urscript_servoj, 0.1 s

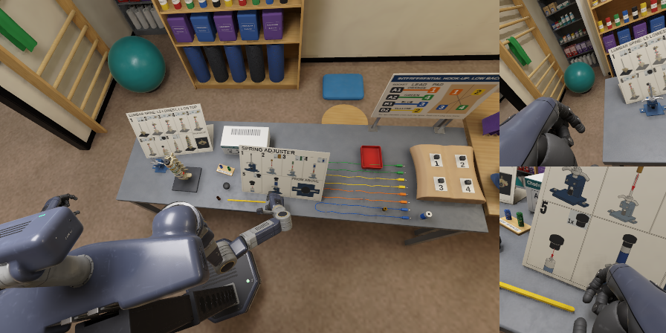R joints -31 -14 102 64 62 -67 -61, 229 -464 38, 19 38 -91, 89 -45 0, 11, tips 17 28 106, 18 65 107, 6 44 74, -10 40 66, -22 39 60. L joints 105 73 -101 115 74 -39 14, 423 332 344, 17 -26 -95, -98 0 -17, 30, tips 15 -16 124, 15 -78 125, 7 -43 74, -10 -40 66, -21 -39 59. Torso joints 748. Base. Camera -120 -440 1305, 42 0 -91, -30 -94 -14
servoj([-0.5427, -0.2425, 1.7762, 1.1137, 1.0902, -1.1664, -1.0709]) # right
rq_move(226) # right
set_thumb([0.017, 0.028, 0.106]) # right
set_index([0.018, 0.065, 0.107]) # right
set_middle([0.006, 0.044, 0.074]) # right
set_ring([-0.010, 0.040, 0.066]) # right
set_little([-0.022, 0.039, 0.060]) # right
servoj([1.8314, 1.2682, -1.7679, 2.0122, 1.2844, -0.6733, 0.2509]) # left
rq_move(175) # left
set_thumb([0.015, -0.016, 0.124]) # left
set_index([0.015, -0.078, 0.125]) # left
set_middle([0.007, -0.043, 0.074]) # left
set_ring([-0.010, -0.040, 0.066]) # left
set_little([-0.021, -0.039, 0.059]) # left
set_torso([0.748])
set_base([0.000, 0.000, 0.0000])

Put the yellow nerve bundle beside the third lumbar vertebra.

servoj([-0.5445, -0.2262, 1.7678, 1.1031, 1.0826, -1.1454, -1.0752]) # right
set_little([-0.021, 0.039, 0.059]) # right
rq_move(174) # left
set_thumb([0.016, -0.015, 0.124]) # left
set_base([0.000, 0.000, -0.0001])
